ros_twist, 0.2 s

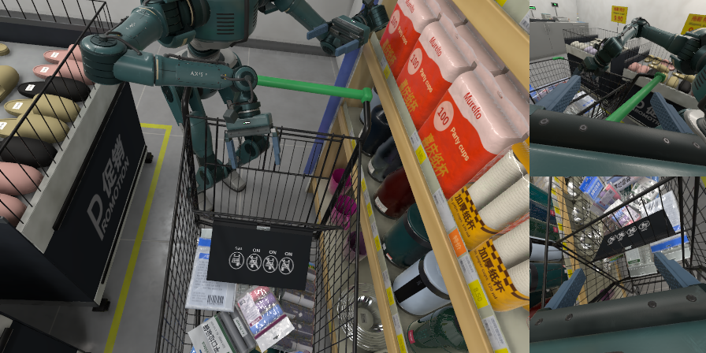R 516 -286 980, 58 -24 -78, -72 -60 -35, 107. L 421 54 1161, -16 -97 -15, -98 18 -12, 110. Camera 855 -695 1601, -37 50 -79, 70 70 12

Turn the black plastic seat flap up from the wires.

right_twist: {linear: {x: -0.050, y: -0.011, z: 0.129}, angular: {x: 0.03, y: 0.03, z: 0.17}}
right_gripper: {position: 0.107}
left_twist: {linear: {x: 0.000, y: 0.000, z: 0.000}, angular: {x: 0.00, y: 0.00, z: 0.00}}
left_gripper: {position: 0.110}
